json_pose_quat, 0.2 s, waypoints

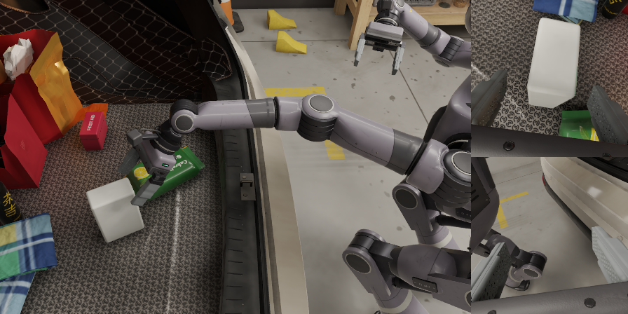R 380 -43 230, -37 85 -37, 91 41 6, 94. L 595 651 152, 24 65 -72, 94 -34 1, 94. Camera 23 921 886, 46 -50 -74, -73 -68 0
{"right": {"position": [0.380, -0.043, 0.230], "rotation": [0.458, -0.435, -0.706, -0.322], "gripper": 0.094}, "left": {"position": [0.595, 0.651, 0.152], "rotation": [0.212, -0.760, -0.532, -0.307], "gripper": 0.094}}

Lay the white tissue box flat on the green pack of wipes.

{"left": {"position": [0.601, 0.665, 0.137], "rotation": [0.211, -0.760, -0.532, -0.309], "gripper": 0.079}}
